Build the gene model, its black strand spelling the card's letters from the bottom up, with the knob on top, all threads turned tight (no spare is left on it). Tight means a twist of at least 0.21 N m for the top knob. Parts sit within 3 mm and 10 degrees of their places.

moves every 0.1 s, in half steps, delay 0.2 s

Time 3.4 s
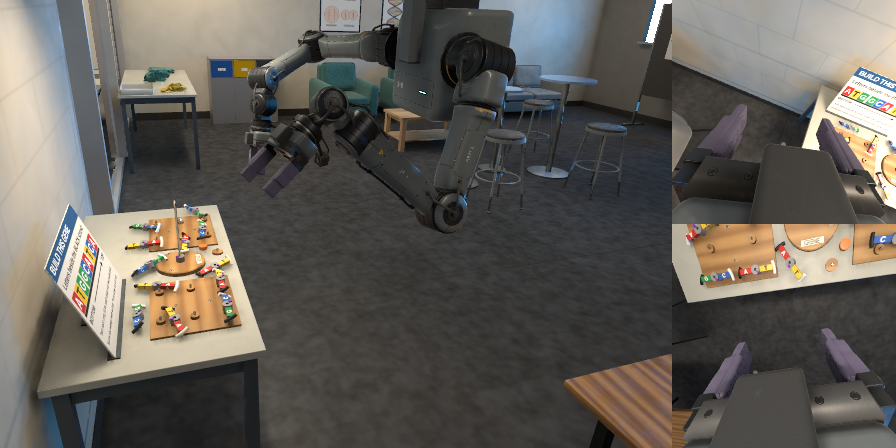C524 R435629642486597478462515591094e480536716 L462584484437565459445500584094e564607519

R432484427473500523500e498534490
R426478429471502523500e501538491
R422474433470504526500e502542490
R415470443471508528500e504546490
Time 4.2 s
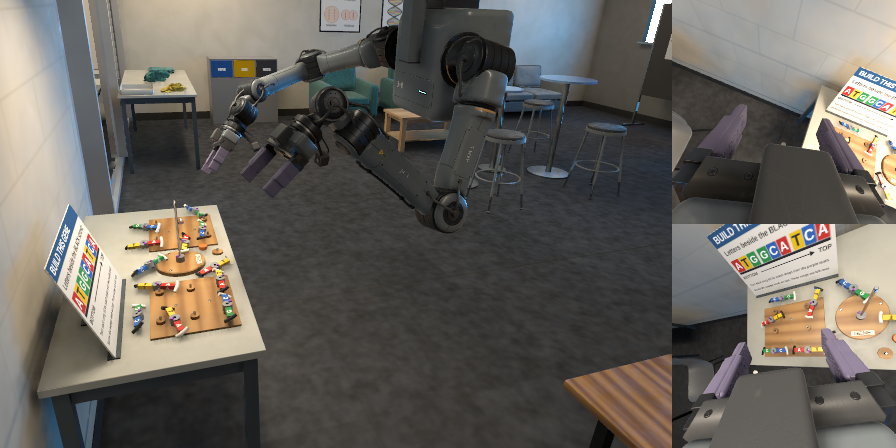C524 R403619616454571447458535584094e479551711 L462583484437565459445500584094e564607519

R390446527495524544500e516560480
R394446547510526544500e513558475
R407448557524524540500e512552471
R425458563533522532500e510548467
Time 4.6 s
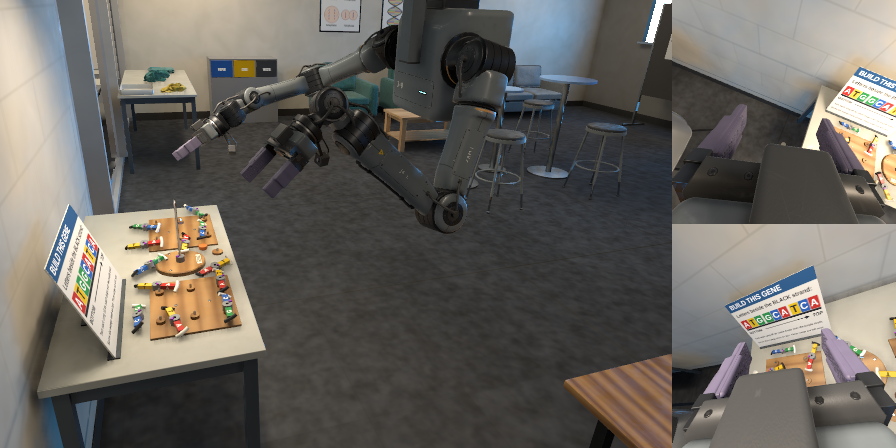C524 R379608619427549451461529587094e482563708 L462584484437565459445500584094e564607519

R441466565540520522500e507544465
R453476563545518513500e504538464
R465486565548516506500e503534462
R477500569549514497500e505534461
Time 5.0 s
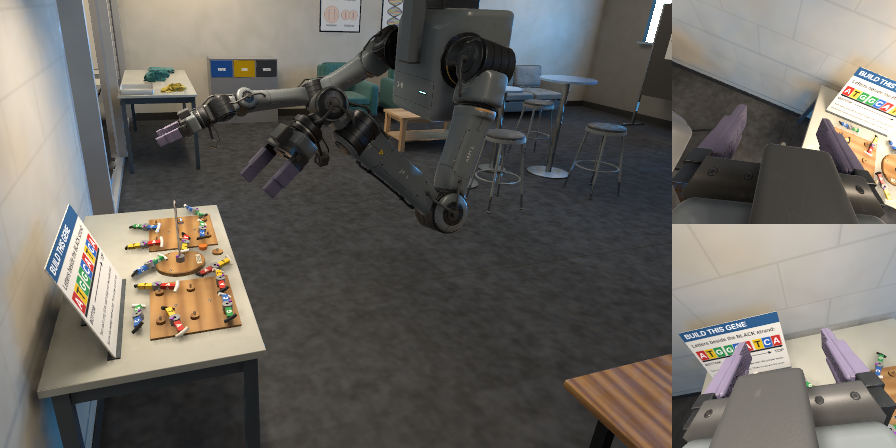C524 R362599634412541478473494596094e484576699 L462584484437565459445500584094e564607519

R487510571545510487500e508534462
R495518576542508482500e508532462
R503524579540508476500e506528463
R511530582535506470500e503524462
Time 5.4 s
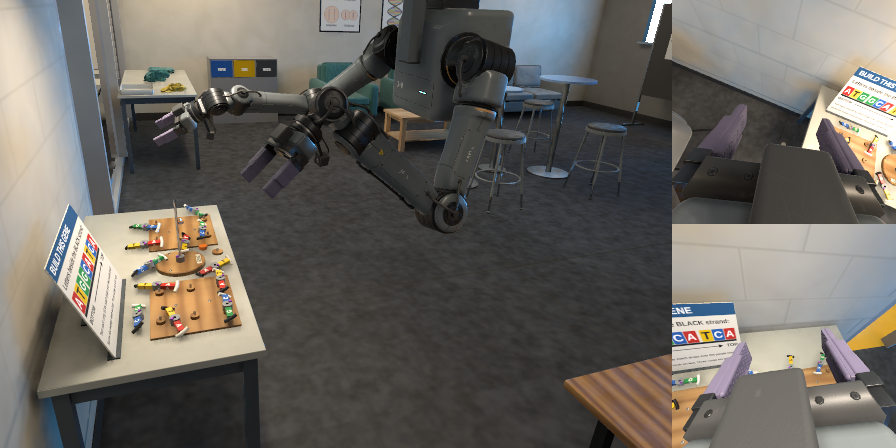C524 R359601650414552501479463590094e486583690 L462584484437565459445500584094e564607519

R515526585529504466500e500518459
R516524589522504465500e495510459
R517518586513504464500e489502459
R519510581502504464500e482494462
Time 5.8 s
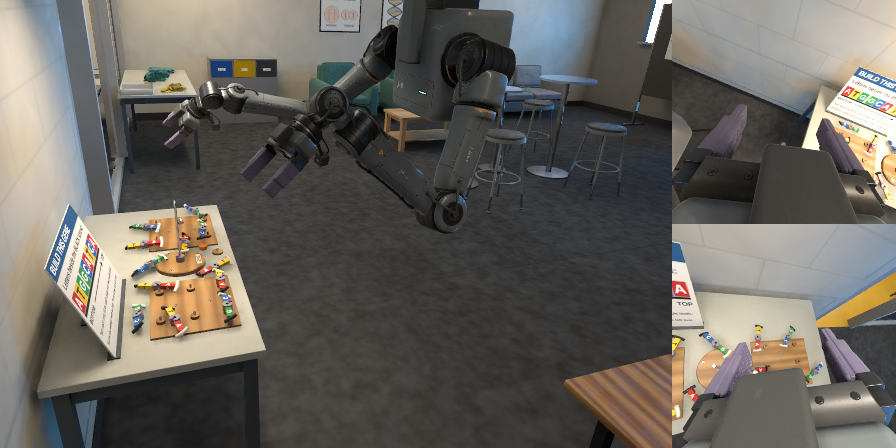C524 R362607669430569517470450581094e486587682 L462583484437565459445500584094e564607519

R520504568492502466500e476486465
R520504552486500471500e474482465
R521506534478498474500e475480467
R522508517475494476500e474476470
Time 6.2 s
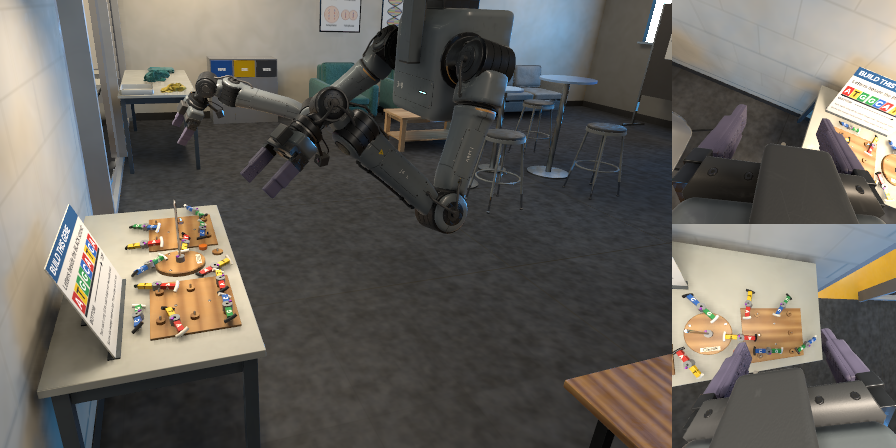C524 R366609683447583515461460583094e483586675 L462584484437565459445500584094e564607519

R520510502474492479500e476476473
R521512489472488481500e478478474
R523514477471486484500e481480476
R522510469473486488500e484480478
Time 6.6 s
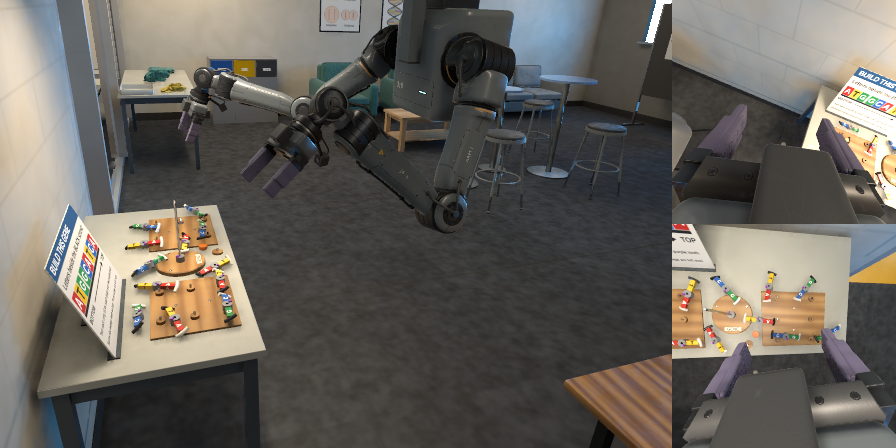C524 R370612686462592495451485586094e478581669 L462584484437565459445500584094e564607519

R518508462474484489500e487480479
R517508462475484491500
R514506461477484492500
R513502464481486495500
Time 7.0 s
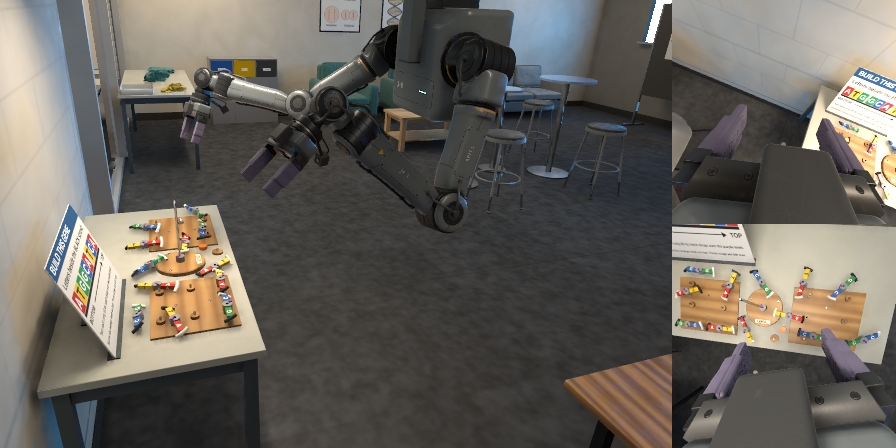C524 R375615677474591469439510579094e474576662 L462584484437565459445500584094e564607519

R510500467481488497500
R510500472484490498500
R506498478488492498500
R504500485493494499500
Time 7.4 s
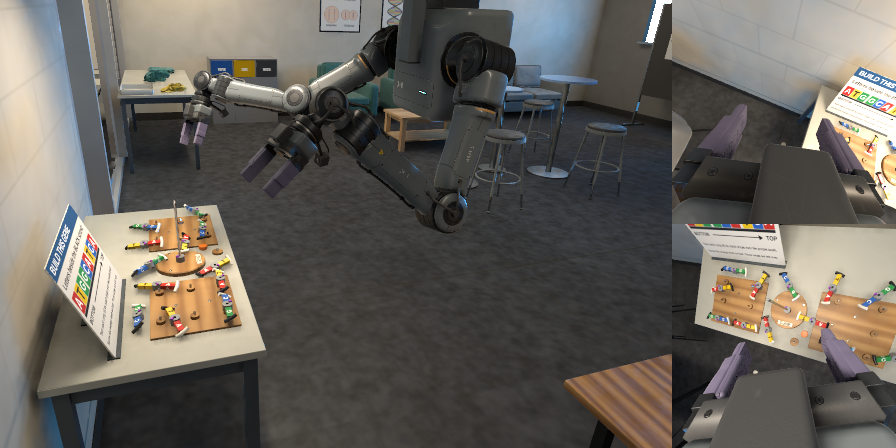C524 R378615671480587455433521571094e472574661 L462584484437565459445500584094e564607519

R501498493496498500500
hold
R500500500
hold
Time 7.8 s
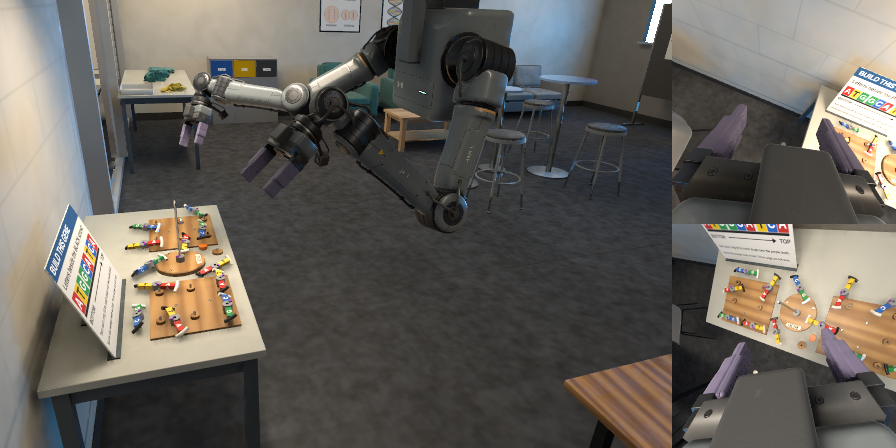C524 R379615668482585450431525568094e472573659 L462583484437565459445500584094e564607519

hold
B500499502
B501490510
B504476525
B507461541
B509451552
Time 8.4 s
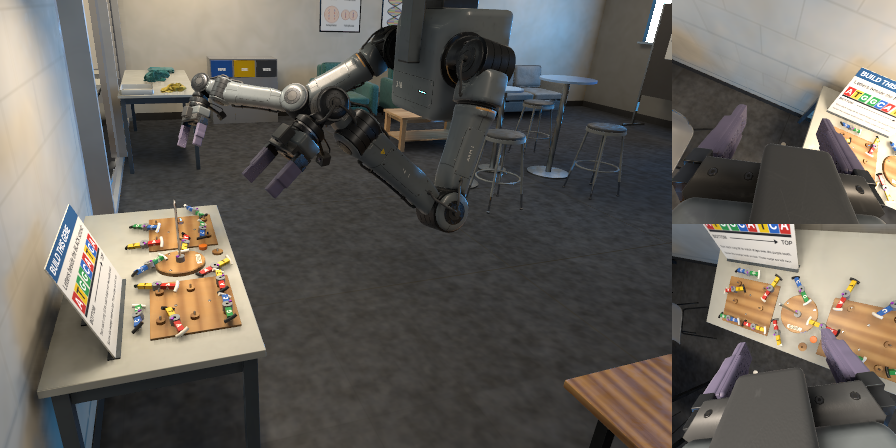C524 R376615666483585449429525566094e470573660 L464583483438565457444500583094e564607520

B510448555
B509451552
B507459543
B505473529
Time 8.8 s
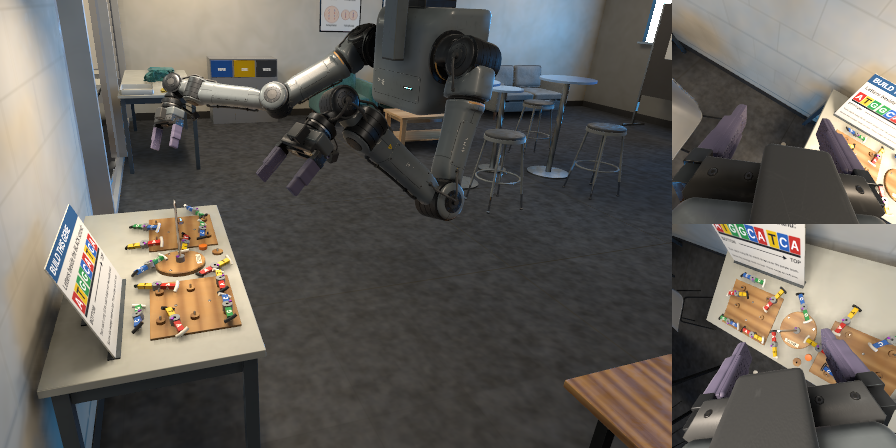C524 R356615651492585447419525553094e449573661 L474584487446565447430500571094e566607542

B502489513
R503502497
hold
hold
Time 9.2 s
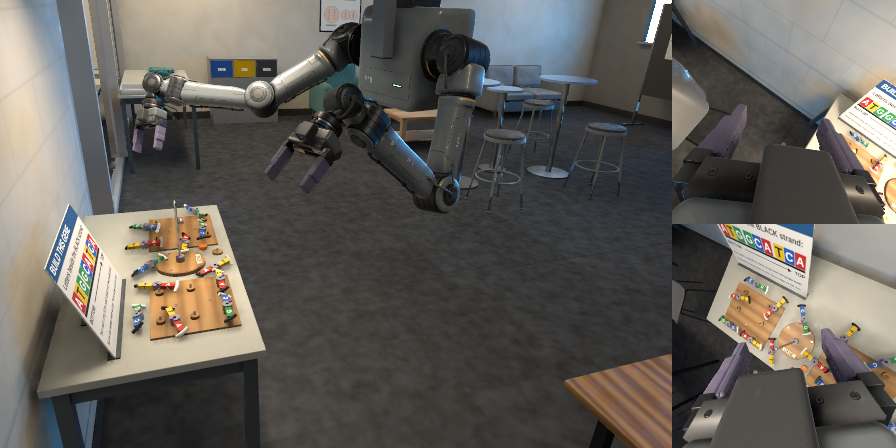C524 R350614646495585447416525548094e442573661 L477583488449565444426500567094e566607548

hold
hold
hold
R500502500 L500502500
R500506500e500508500 L500508500e500508500
